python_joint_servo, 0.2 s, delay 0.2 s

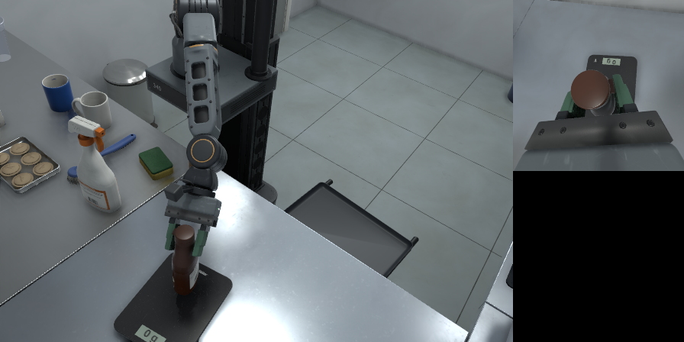R joints -48 57 66 107 -18 86, 588 499 172, 72 36 -59, 44 -90 -1, 44. Torso joints 531. Camera 909 873 867, -59 -41 -70, -63 77 8
arm.servo_j([-0.833, 0.988, 1.160, 1.866, -0.311, 1.503])
arm.gripper.move(0.044)
torso.move(0.531)

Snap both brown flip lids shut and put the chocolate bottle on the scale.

arm.servo_j([-0.790, 1.062, 1.050, 2.021, -0.233, 1.277])
arm.gripper.move(0.034)
